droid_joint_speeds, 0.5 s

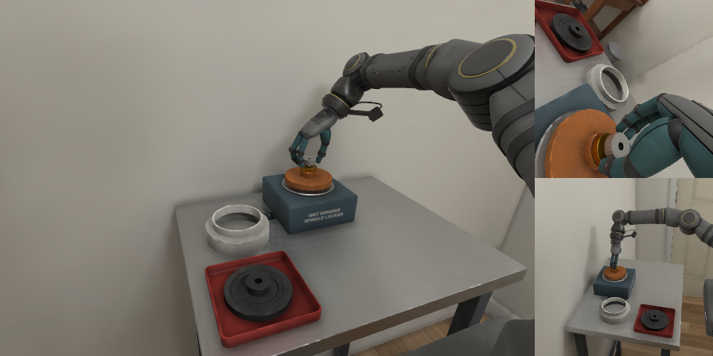R joints 35 64 48 46 -4 82 -105, 590 -48 134, 14 1 -99, -9 100 0, 35, tips 13 16 105, 17 63 106, 3 63 105. Torso joints 579. Base. Camera 25 270 374, 85 -33 -41, -35 -94 2

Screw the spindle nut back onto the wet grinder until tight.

[0.00, -0.04, -0.04, 0.05, 0.03, -0.07, 0.20, 0.87, 0.000, 0.005, 0.001, 0.000, -0.013, 0.000, 0.000, -0.021, 0.000, 0.000, 0.000, 0.000, 0.000]
